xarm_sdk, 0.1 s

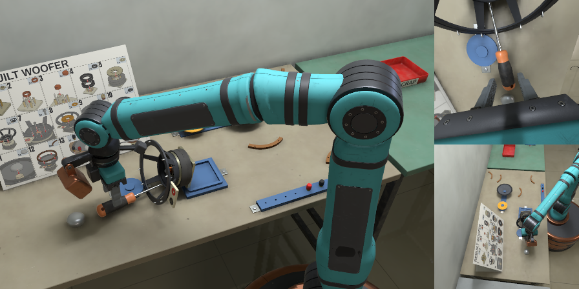R 345 505 60, 0 0 -100, -94 -33 0, 46. Camera -450 467 901, 72 -21 -66, -25 -97 3
arm.set_servo_cartesian([345.3, 505.0, 59.9, 179.8, -0.1, -70.7])
arm.set_gripper_position(357)

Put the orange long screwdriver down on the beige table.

arm.set_servo_cartesian([345.5, 506.1, 55.1, 179.8, -0.1, -71.0])
